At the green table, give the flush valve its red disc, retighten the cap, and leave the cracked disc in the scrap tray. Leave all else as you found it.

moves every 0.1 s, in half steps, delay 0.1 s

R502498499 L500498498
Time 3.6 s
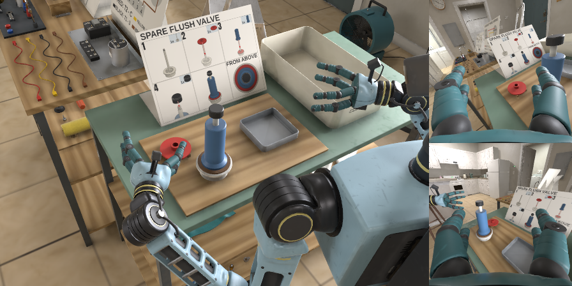C545 R564647446403507524524500597112t519434631i519566631m481566631r481434631e665696405 L464664407495507600597525503112t519566631i519434631m481434631r481566631e524705331

B496502506
B487508520
R499498494 B476515538
L496500489 B467520551
B464521556
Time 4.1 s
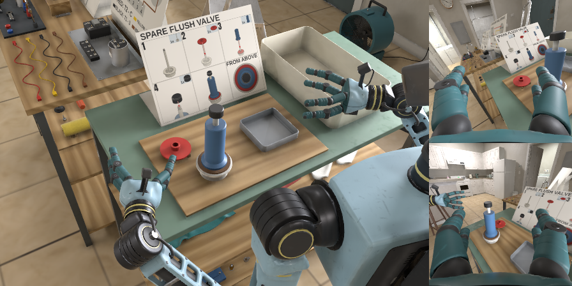C545 R551647433401507514514501599112t519434631i519566631m481566631r481434631e655696402 L454664384485507599596525513112t519566631i519434631m481434631r481566631e522705314

B467519551
B476515539
B487508521
hold
hold
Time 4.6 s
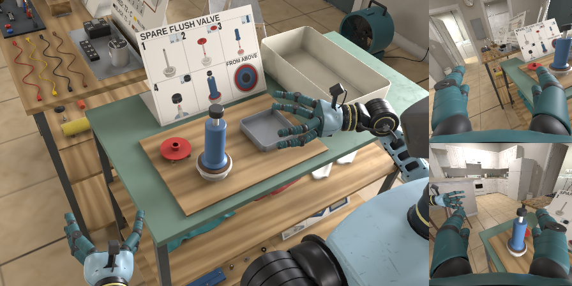C545 R536646414400507503503500600112t519434631i519566631m481566631r481434631e644696397 L446664354474507596594525524112t519566631i519434631m481434631r481566631e521705294

hold
hold
hold
hold
hold
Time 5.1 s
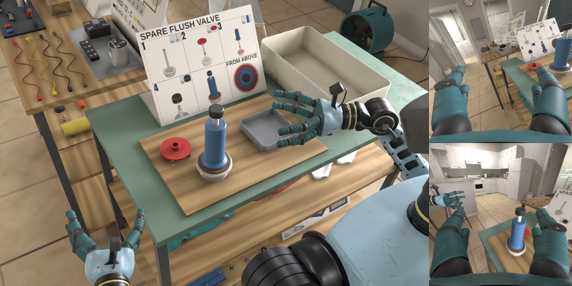C545 R536646416400507503503500600112t519434631i519566631m481566631r481434631e644696397 L446664356474507596594525524112t519566631i519434631m481434631r481566631e522705294

hold
L502498500
L506498512504506499500
L511498533507512496500e489504522
L516496561512522494500e480508541
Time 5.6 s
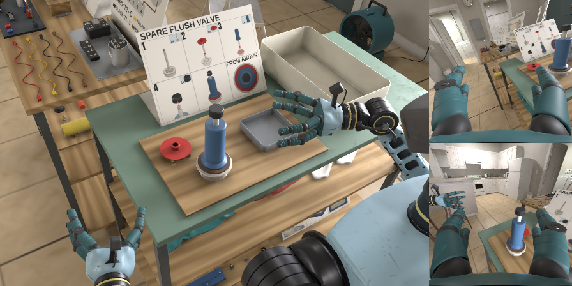C545 R537646416400507503503500600112t519434631i519566631m481566631r481434631e644696397 L447664357475506597594525522112t519566631i519434631m481434631r481566631e521706295

L526492588516532493500e470510559
L542484617520544492500e462508575
L563472642522556493500e454504592
L587456664523566497500e446494607
L614438679522576503500e441484620
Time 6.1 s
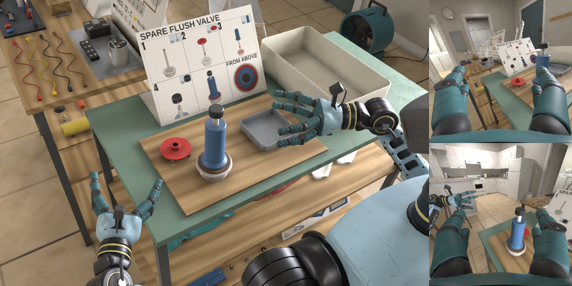C545 R536647416400507503503500600112t519434631i519566631m481566631r481434631e644696397 L455661380503494600598518498112t519566631i519434631m481434631r481566631e515707307

L646422684518584510500e436470631
L678412679514592520500e435454639
L706408663507596530500e434436643
L728412640502596544500e436416641
L739428612495592556500e439398636
